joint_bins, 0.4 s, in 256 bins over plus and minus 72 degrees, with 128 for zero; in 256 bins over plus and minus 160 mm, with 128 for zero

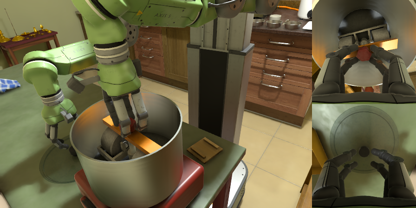R joints 0 19 25 50 142 115 148, 585 -193 81, 0 0 -100, 99 -11 0, 34, tips 18 -25 147, 18 25 146, -18 25 146, -18 -25 146. L joints -12 6 79 19 131 132 -148, 564 93 250, 0 0 -100, -38 -93 0, 28, tips 18 22 146, 18 -22 147, -18 -22 147, -18 22 147. Torso joints 819. Base. Camera 801 393 535, -63 -56 -54, -61 78 -10

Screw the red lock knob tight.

128 128 128 128 128 128 128 69 128 128 128 128 128 128 128 128 128 128 128 128 128 130 116 144 120 139 201 56 128 128 128 128 128 128 128 128 128 128 128 128 128 128 128 128
